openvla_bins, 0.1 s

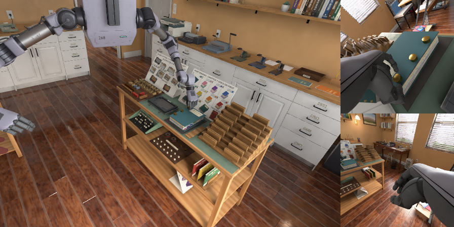R -591 54 826, 26 49 83, 90 18 -39, 14, tips 15 32 125, 22 62 125, 5 61 126, -11 40 66, -27 37 60. L 142 -43 1524, -9 82 57, -29 -57 77, 20, tips 15 -22 108, 23 -71 109, 5 -44 73, -11 -41 64, -27 -38 58. Base. Camera 867, 8 -82 -56

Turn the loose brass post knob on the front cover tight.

128 128 128 128 128 128 37 128 128 128 128 128 128 128 128 128 128 128 128 128 128 128 128 128 128 130 109 115 52 128 128 128 128 128 128 128 128 128 128 128 128 128 128 128 128 128 128
